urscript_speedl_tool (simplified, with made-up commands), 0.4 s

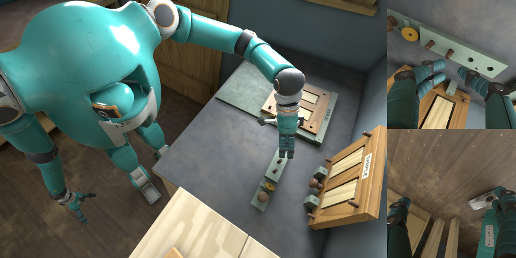R -607 1104 200, 20 97 -13, -13 16 98, 126, tips 0 -75 146, 12 74 147, -12 74 147. L 298 542 273, 21 89 -41, 35 32 88, 18, tips 0 18 146, 12 -16 146, -12 -17 147. Base. Camera 1461, -1 83 55, 100 1 0

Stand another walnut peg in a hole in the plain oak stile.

right: speedl(in_tool([0.000, 0.000, 0.000, 0.00, 0.00, 0.00]), a=5)
right: rq_move(0)
right: set_thumb([0.000, 0.000, 0.000])
right: set_index([0.000, 0.000, 0.000])
right: set_middle([0.000, 0.000, 0.000])
left: speedl(in_tool([0.008, -0.027, 0.026, 0.00, 0.00, 0.00]), a=5)
left: rq_move(219)
left: set_thumb([0.000, 0.000, 0.000])
left: set_index([0.000, 0.000, 0.000])
left: set_middle([0.000, 0.000, 0.000])
set_base([0.000, 0.000, 0.000])
